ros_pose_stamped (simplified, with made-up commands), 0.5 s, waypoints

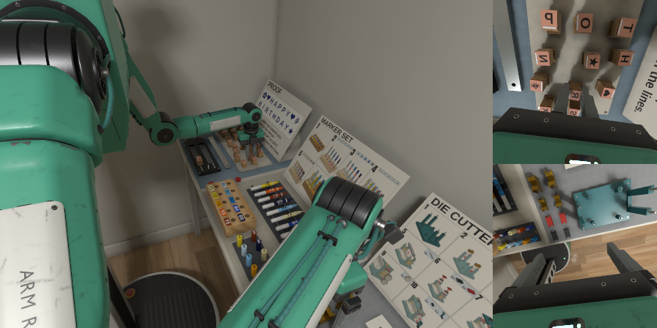R 405 -424 267, 0 0 -100, 0 -100 0, 110. L 567 350 29, 0 1 -100, 100 -4 0, 19. Base. Camera 187 -626 740, 28 76 -59, 94 -34 1
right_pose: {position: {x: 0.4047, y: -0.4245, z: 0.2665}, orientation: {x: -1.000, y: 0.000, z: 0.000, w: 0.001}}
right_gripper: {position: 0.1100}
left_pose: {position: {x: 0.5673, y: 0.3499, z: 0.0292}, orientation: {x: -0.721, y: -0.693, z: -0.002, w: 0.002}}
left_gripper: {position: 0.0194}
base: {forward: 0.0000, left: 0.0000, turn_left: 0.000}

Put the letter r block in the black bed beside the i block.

right_pose: {position: {x: 0.4050, y: -0.4246, z: 0.2663}, orientation: {x: -1.000, y: 0.000, z: 0.000, w: 0.001}}
left_pose: {position: {x: 0.5664, y: 0.3495, z: 0.0465}, orientation: {x: -0.721, y: -0.693, z: -0.004, w: 0.001}}
left_gripper: {position: 0.0000}
